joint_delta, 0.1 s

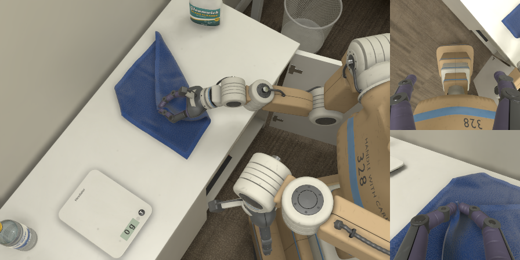R joints 4 3 16 111 -5 -54 96, 510 -414 783, 82 -20 -53, -24 -97 -1, 0, tips 0 -5 145, 0 12 147. L joints 156 -18 -144 66 4 85 -46, 362 -8 1111, -7 0 -100, 0 -100 0, 126, tips 0 75 146, 0 -74 147. Torso joints 412. Camera 490 146 1996, -5 -37 -93, -98 20 -3

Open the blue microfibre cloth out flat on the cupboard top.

R472491539541439517547499t500529479i500453464 L501500500501500500500500
